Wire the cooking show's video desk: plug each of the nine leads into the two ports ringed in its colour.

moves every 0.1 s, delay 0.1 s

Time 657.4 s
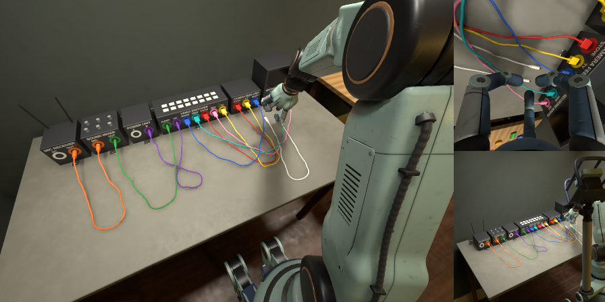C552 R550622391491594532484467593023t500481633i517510633m483510632e547519299

R517496444493521499500
R516497445492524499500
R515498447491526500500
R514499449490527501500
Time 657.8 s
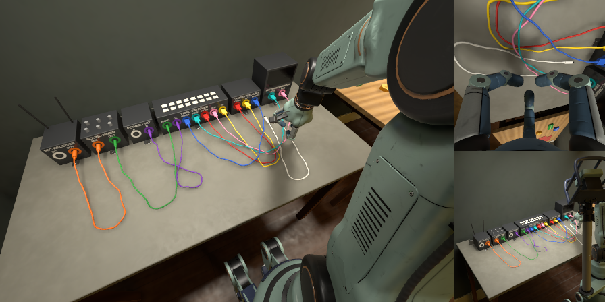C552 R557620367501597524516476596022t500481632i517510633m483510632e545511281

R513500453491527502500
R510502461492526502500
R505504472492526503500
R500507483492525503500
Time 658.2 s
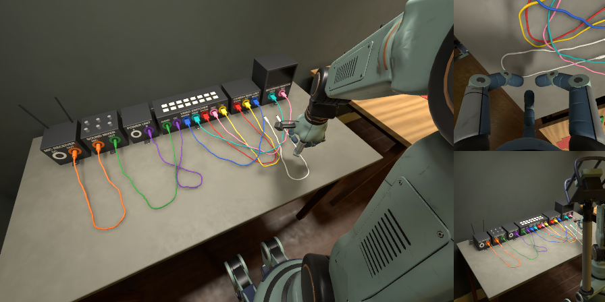C552 R562621347504599511553489584022t500481632i517510633m483510632e544508271

R496513492493524504500
R495519495494523504500
R499524486496516503500
R503526476498508502500
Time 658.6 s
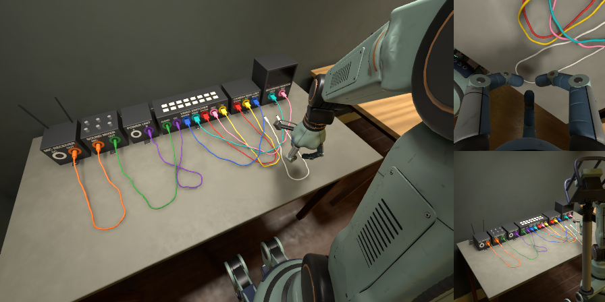C552 R561627342501600500579499562022t500481632i517510633m483510632e545509275

R505521476
R504513484
R502506493
R500501498500500500500
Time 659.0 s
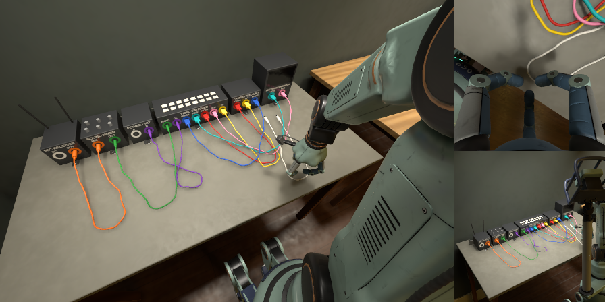C552 R562635334500600499581501558022t500481632i517510633m483510632e545510275

R500500500
hold
R500501501
R498508503500502500500
R497516505500504500500
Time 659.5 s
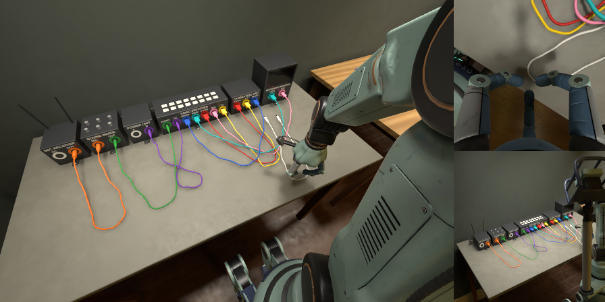C552 R562635334500600499582501558022t500481632i517510633m483510632e545510276

R496525506500504500500
R496530506500504500500
R497524504500503500500
R499514502
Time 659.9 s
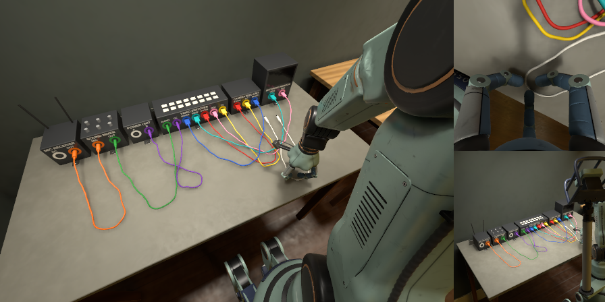C552 R561645336500600499585501553022t500481632i517510633m483510632e547513285

R500505500
hold
hold
R500501500t500504500i496497500m504498500
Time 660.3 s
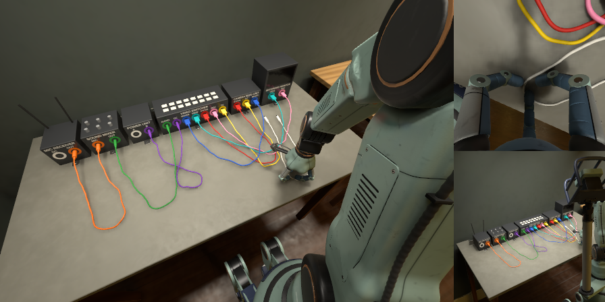C552 R560649336500600499585501552022t500481632i517510633m483510632e547514289

R500502500
Rt500504500i495497500
Rt500504500i496498500m504498500
Rt500504500i496498500m504498500
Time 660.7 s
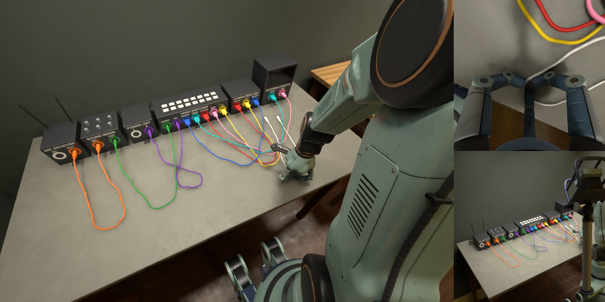C552 R560649337500600499585501552015t500485632i513507633m486508632e547514289

Rt500504500i496498500m504497500
Rt500504500i496498500m504497500
Rt500504500i496498500m504497500
Rt500504500i496498500m504497500
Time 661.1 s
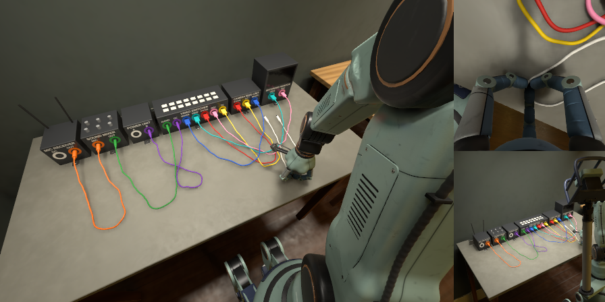C552 R560649337500600499585501552006t500489633i508505633m490506633e547514289

R500499500t500505500i496497500m504497500
R500495501t500500499i495497500m505497500
R501490503t500500499i500499499m505497499
R500482511m506496499
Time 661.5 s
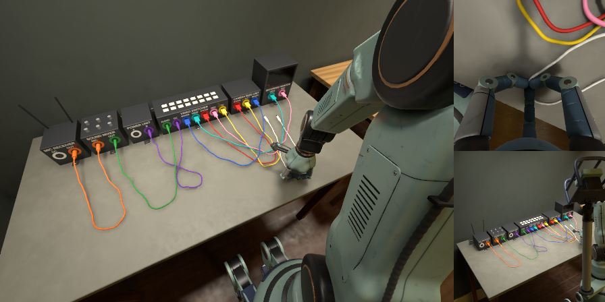C552 R560647337500600499585501552001t500489634i506504634m493504634e547514288

R500474520m506497499
R499464531m506497499
R499457538t500503498i495497497m504498496
R499453540t500506496i492496494m506497493
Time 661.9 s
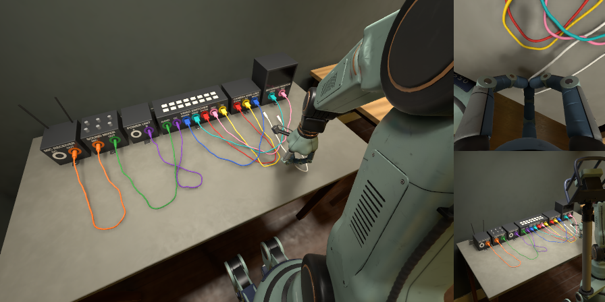C552 R560634347500600499585501552001t500489634i509504634m496502635e546513285

R500451541t500508495i489495493m508496491
R500451542
R499452542t500506496m508495493
R499452543i491496494
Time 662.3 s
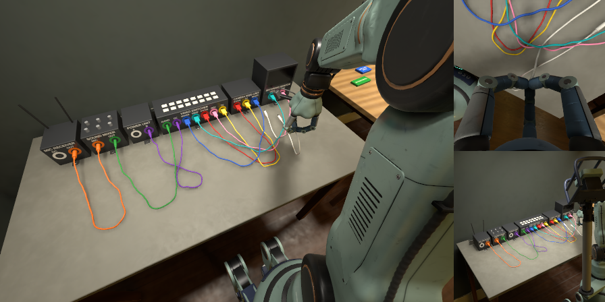C552 R560613365500600499585501552000t500491633i507503633m495504633e547513287

R499452542
R496450538
R491447531
R485447521
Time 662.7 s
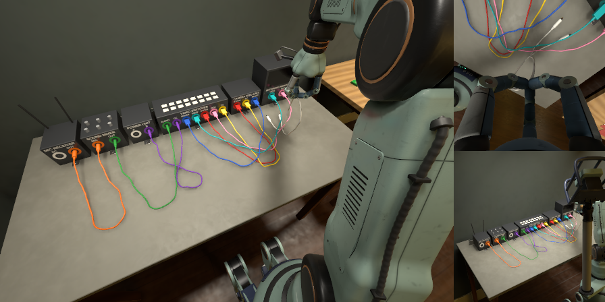C552 R559591382500600499585501552000t500491633i507503633m495504634e548518295

R481446512501500500500
R480447506502500500500
R481450502503500501500
R487459500505500501500
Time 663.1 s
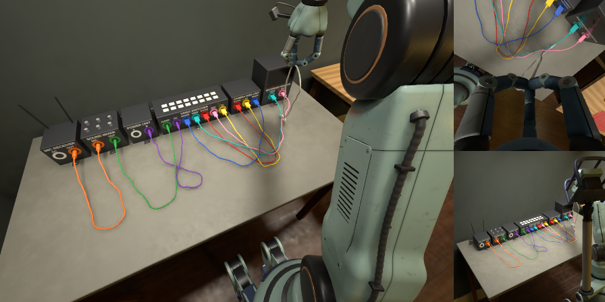C552 R551568387500600501585499552000t500491633i506502633m495504633e547520300

R493465499506500500500
R496467498506500500500
R498467499507500501500
R499463500508500501500
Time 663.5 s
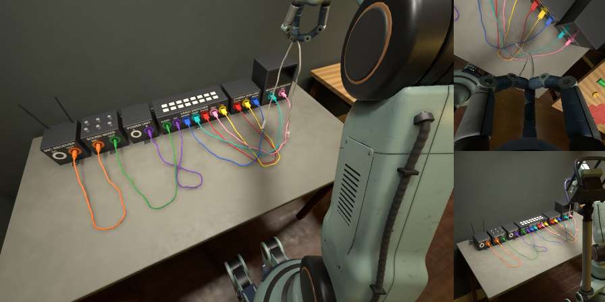C552 R548552387500599510585495552000t500491633i506502633m495504633e546520299

R500459499510500501500
R500467500510500501500
R500479499509500500500
R500491500506500500500
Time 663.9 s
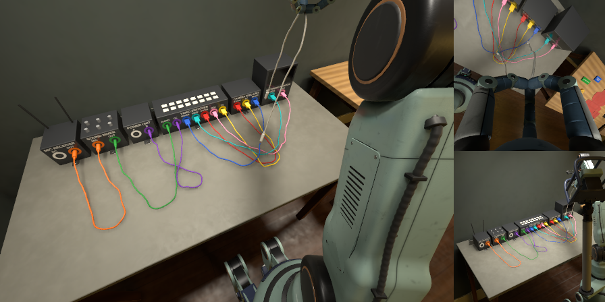C552 R548537387498597524586489551000t500491633i506502633m495504633e547518297

hold
R500500501
hold
hold
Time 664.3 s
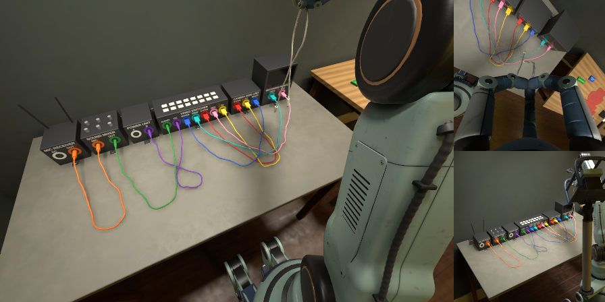C552 R548535388498596528586487550000t500491633i506502633m495504633e546517293

hold
hold
hold
hold
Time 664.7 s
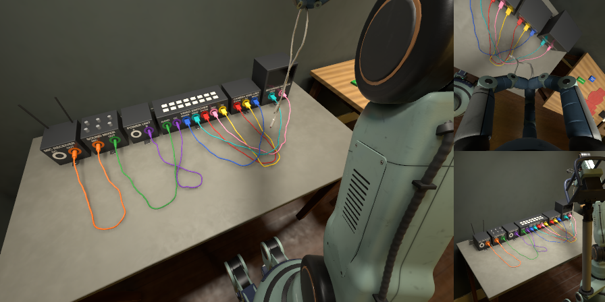C552 R548535388498596528586487550000t500491633i506502633m495504633e547517294

hold
hold
hold
hold
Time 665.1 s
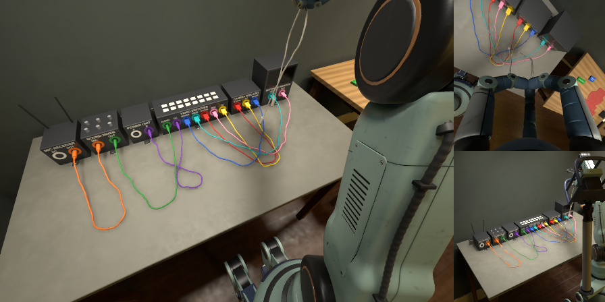C552 R548535388498596528586487550000t500491633i506502633m495504633e547517294

hold
hold
hold
hold
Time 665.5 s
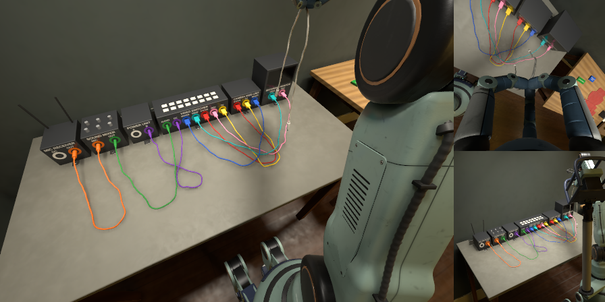C552 R548535388498596528586487550000t500491633i506502633m495504633e547517294

hold
hold
hold
hold
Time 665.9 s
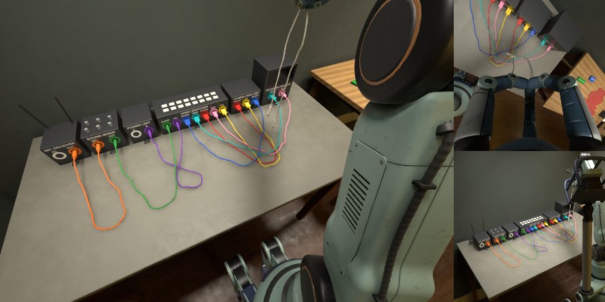C552 R548535388498596528586487550000t500491633i506502633m495504633e547517294

hold
hold
hold
hold
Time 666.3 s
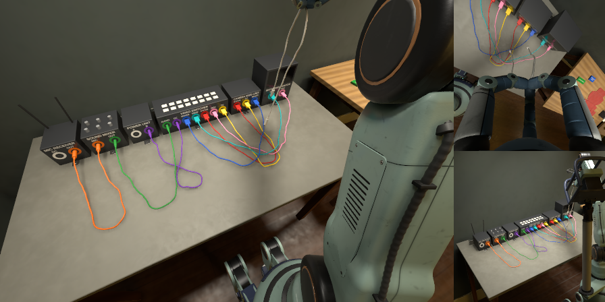C552 R548535388498596528586487550000t500491633i506501633m495504633e547517294

hold
hold
hold
hold
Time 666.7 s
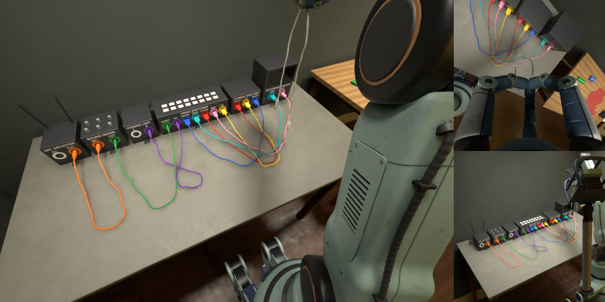C552 R548535388498596528586487550000t500491633i506501633m495504633e547517294

hold
hold
hold
hold
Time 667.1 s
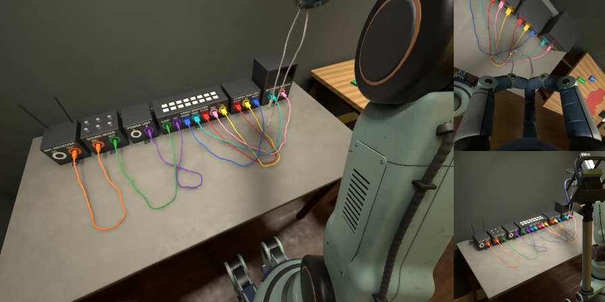C552 R548535388498596528586487550000t500491633i506501633m495504633e547517294

hold
hold
hold
hold
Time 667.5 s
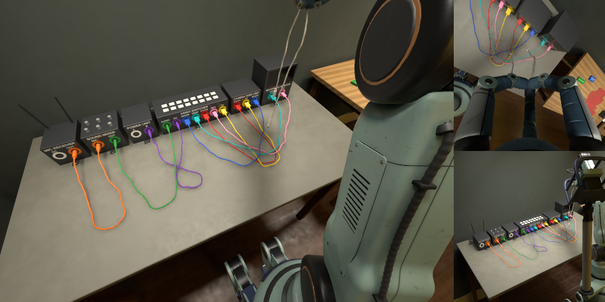C552 R548535388498596528586487550000t500491633i506501633m495504633e547517294

hold
hold
hold
hold
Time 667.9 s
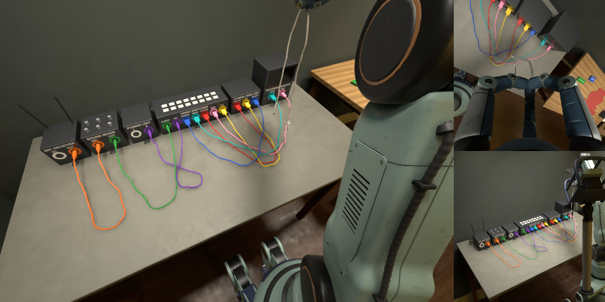C552 R548535388498596528586487550000t500491633i506501633m495504633e547517294

hold
hold
hold
hold
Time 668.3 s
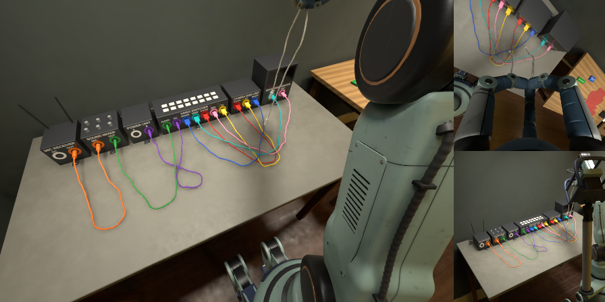C552 R548535388498596528586487550000t500491633i506501633m495504633e547517294

hold
hold
hold
hold
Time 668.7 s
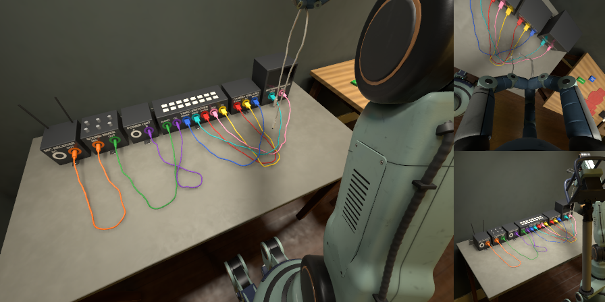C552 R548535388498596528586487550000t500491633i506501633m495504633e547517294

hold
hold
hold
hold
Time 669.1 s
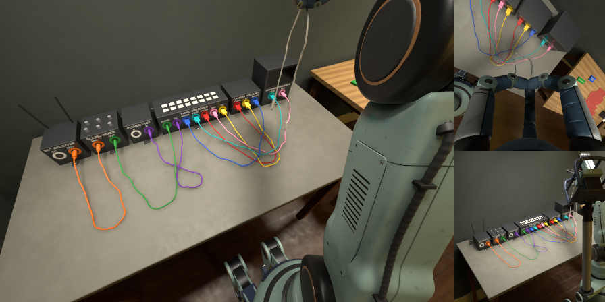C552 R548535388498596528586487550000t500491633i506501633m495504633e547517294

hold
hold
hold
hold
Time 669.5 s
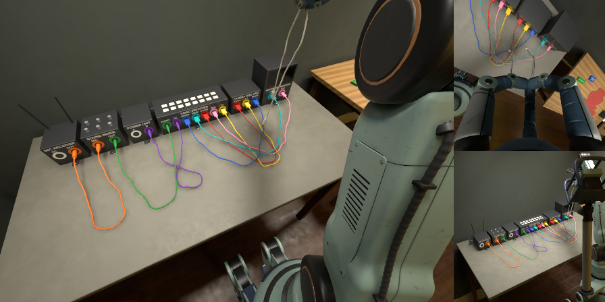C552 R548535388498596528586487550000t500491633i506501633m495504633e547517294

hold
hold
hold
hold
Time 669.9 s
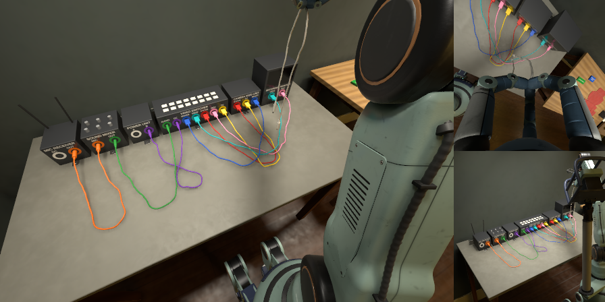C552 R548535388498596528586487550000t500491633i506501633m495504633e547517294

hold
hold
hold
hold
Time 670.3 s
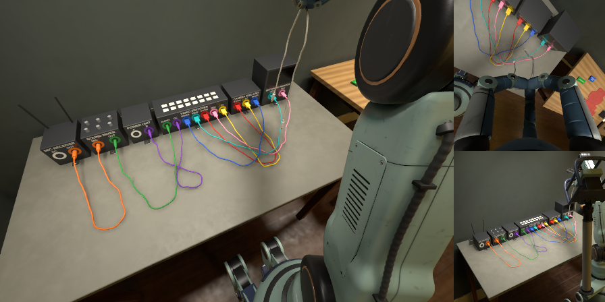C552 R548535388498596528586487550000t500491633i506501633m495504633e547517294

hold
hold
hold
hold
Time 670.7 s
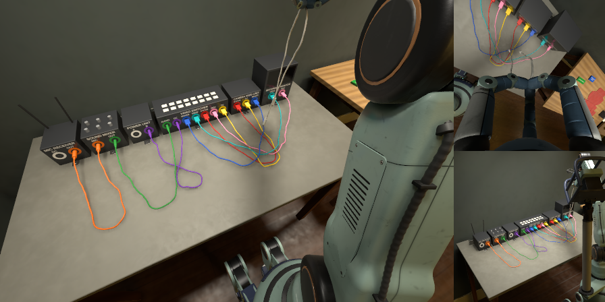C552 R548535388498596528586487550000t500491633i506501633m495504633e547517294

hold
hold
hold
hold
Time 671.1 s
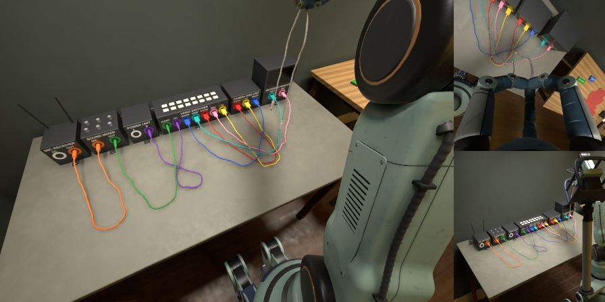C552 R548535388498596528586487550000t500491633i506501633m495504633e547517294

hold
hold
hold
hold
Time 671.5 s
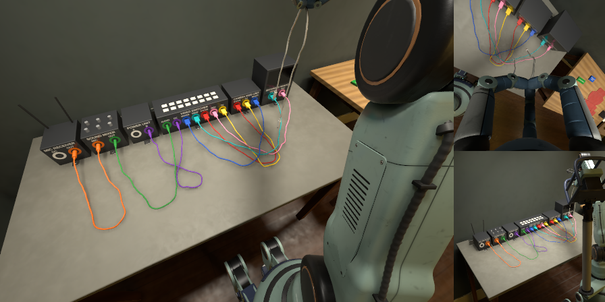C552 R548535388498596528586487550000t500491633i506501633m495504633e547517294

hold
hold
hold
hold
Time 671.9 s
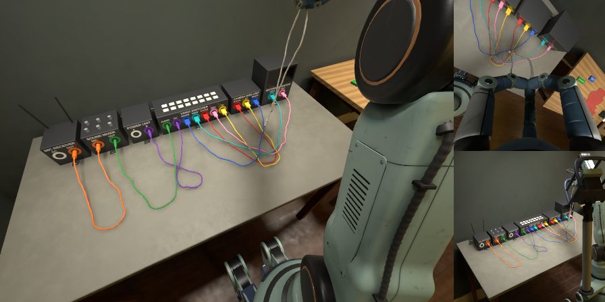C552 R548535388498596528586487550000t500491633i506501633m495504633e547517294

hold
hold
R500496500501500500500
R500492499502499500500
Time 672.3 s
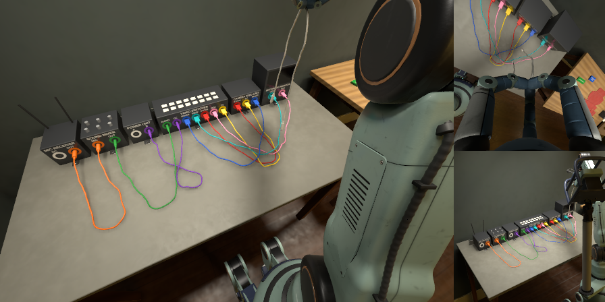C552 R548535388498596528586487550000t500491633i506501633m495504633e547517294

R497494498502498500500
R494498496502496499500
R489500493501493498500
R484500490500489498500
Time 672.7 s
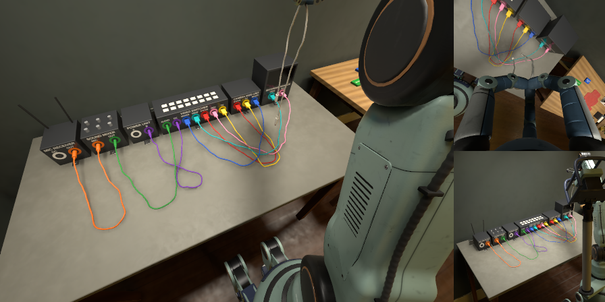C552 R546533386498595530583485554000t500491633i506501633m495504633e546516291

R479499487499486497500
R475500485497483496500
R470500482495480496500
R466501480495478495500
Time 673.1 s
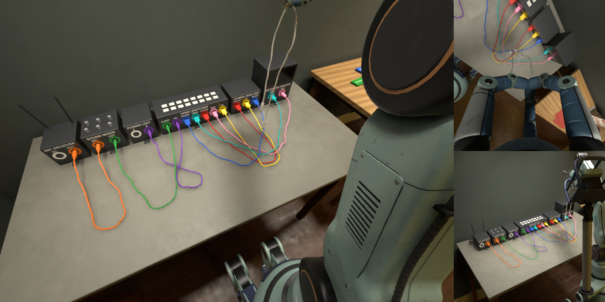C552 R536533380496596527568483572000t500491633i506501633m495504633e544514287

R461501476496474495500
R458501474497472495500
R456500472498470496500
R454500472500469496500
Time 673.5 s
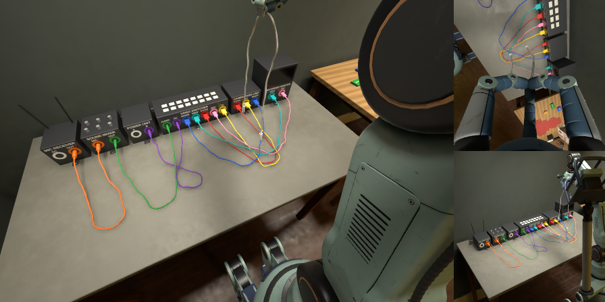C552 R518534370495598520533483593000t500491633i506501633m495504633e541512282

R455501471501469497500
R455501471501470497500
R455501472501470497500
R454500472501469497500
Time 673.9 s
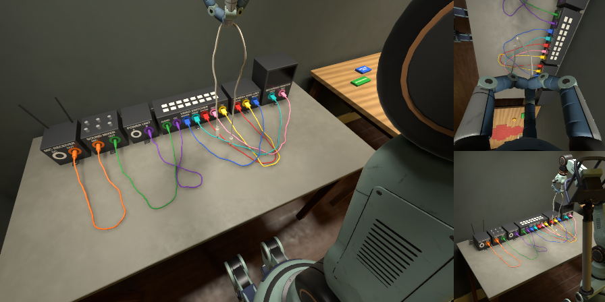C552 R498534357492598518486480597000t500491633i506501632m495504633e540510276

R454500471501469498500
R454501471502469498500
R454501471502469498500
R454501470502469497500
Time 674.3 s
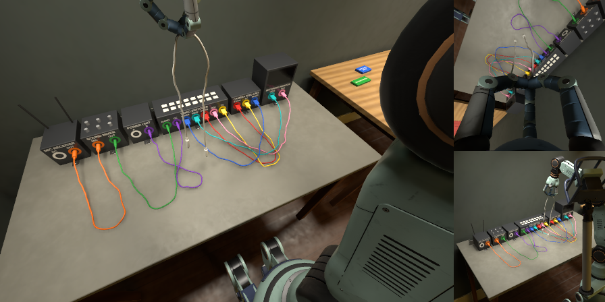C552 R477534344488598517442480579000t500491633i506501632m495504633e538510274

R454501470502469497500
R455501471502470498500
R458501472502471498500
R460501473502472498500
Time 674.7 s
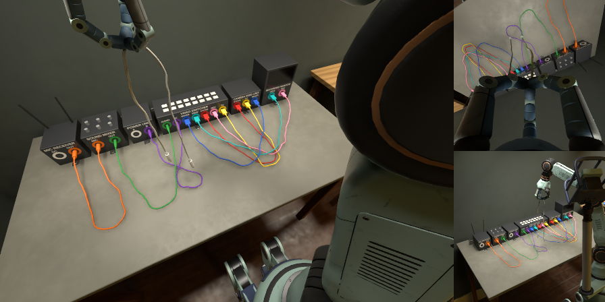C552 R457535330486598514412481544000t500491633i506501633m495504633e531512275

R464501476502476499500
R470501480502480499500
R476500484501483499500
R479501486501485499500
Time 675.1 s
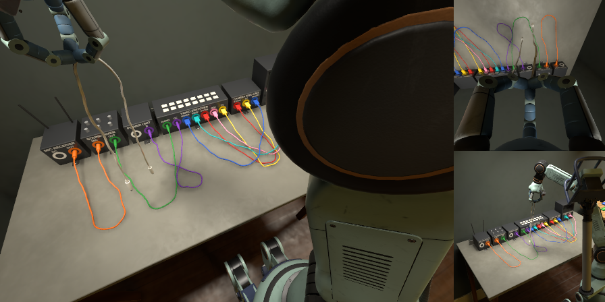C552 R443535320484598512402483510000t500491633i506501632m495504633e522515276

R481501488501487500500
R485500490501490500500
R492500494501494500500
R498500499500498500500
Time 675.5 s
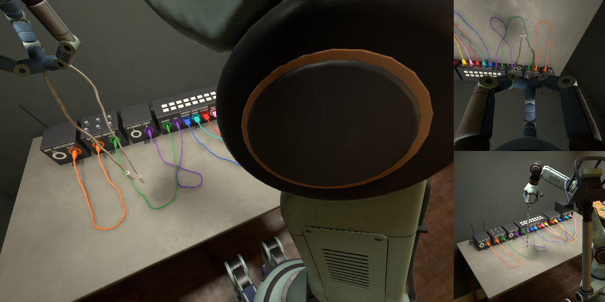C552 R435535315483598511402484493000t500491633i506501633m495504633e515517277

R500500500
hold
hold
hold
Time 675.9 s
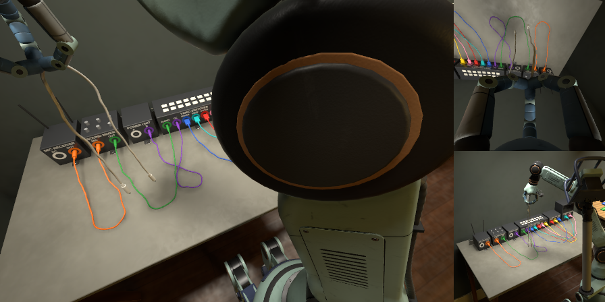C552 R435535315483598510402484492000t500491633i506501633m495504633e514518277

hold
B500502500
B500505500
B500510500
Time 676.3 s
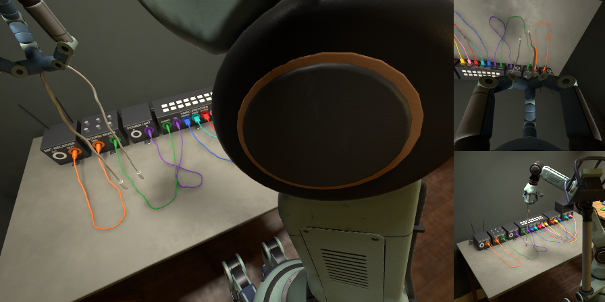C552 R435535315483598510402483492000t500491633i506501633m495504633e514518277

B500514500
B500518500
B500522500
B500525500
